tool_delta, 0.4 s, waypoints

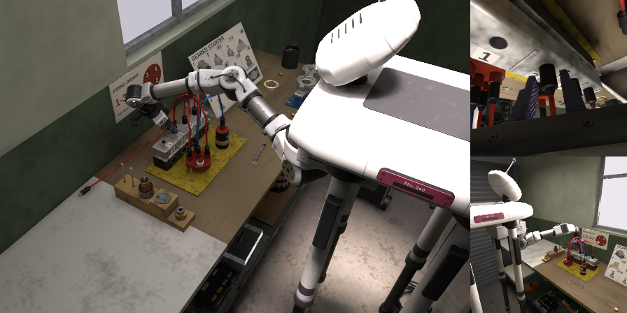R -203 1016 1246, 49 83 29, -50 0 86, 30. Base. Camera 1145, 3 68 73, 100 -4 0

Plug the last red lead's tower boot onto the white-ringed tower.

R513494430496502509520 B500500500
